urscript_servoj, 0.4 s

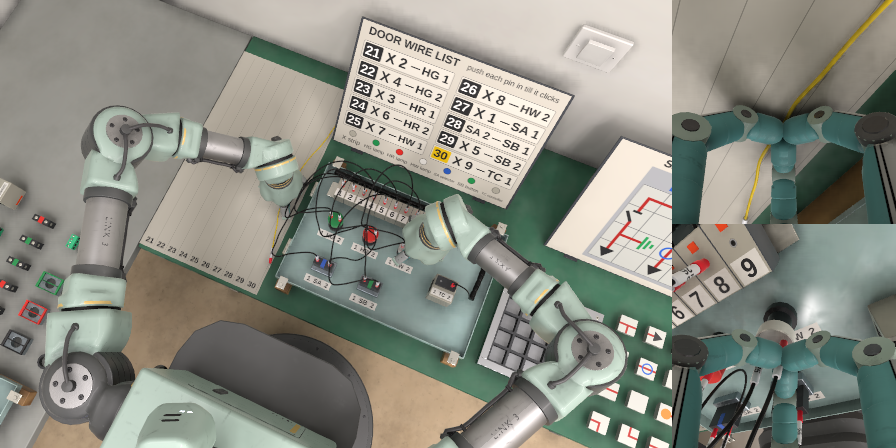R joints 91 35 -105 102 -111 82 12, 486 -130 94, -2 14 -99, -86 -50 -6, 0, tips 0 -9 131, 5 3 131, -8 5 132. L joints 93 28 -126 94 -107 65 18, 501 173 -1, 0 0 -100, 87 -49 0, 0, tips 0 7 133, 7 -5 133, -7 -4 133. Torso joints 390. Base. Camera 191 -98 1196, 24 11 -96, 41 -91 0
servoj([1.5969, 0.6076, -1.8255, 1.7833, -1.9356, 1.4307, 0.2105]) # right
rq_move(254) # right
set_thumb([0.000, -0.009, 0.131]) # right
set_index([0.005, 0.003, 0.131]) # right
set_middle([-0.008, 0.005, 0.132]) # right
servoj([1.6212, 0.4934, -2.1939, 1.6399, -1.8736, 1.1329, 0.3149]) # left
rq_move(254) # left
set_thumb([0.000, 0.007, 0.133]) # left
set_index([0.007, -0.005, 0.133]) # left
set_middle([-0.007, -0.004, 0.133]) # left
set_torso([0.390])
set_base([0.000, 0.000, 0.0000])

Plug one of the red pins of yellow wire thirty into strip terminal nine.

servoj([1.5782, 0.6003, -1.8355, 1.7695, -1.9430, 1.4215, 0.2108]) # right
rq_move(230) # right
set_thumb([0.000, 0.008, 0.118]) # right
set_index([-0.015, -0.009, 0.109]) # right
set_middle([0.016, -0.009, 0.108]) # right
servoj([1.6156, 0.4913, -2.1948, 1.6315, -1.8694, 1.1326, 0.3082]) # left
rq_move(255) # left
set_thumb([0.000, 0.003, 0.132]) # left
set_index([0.004, -0.003, 0.132]) # left
set_middle([-0.004, -0.002, 0.132]) # left
set_base([0.000, 0.000, 0.0002])
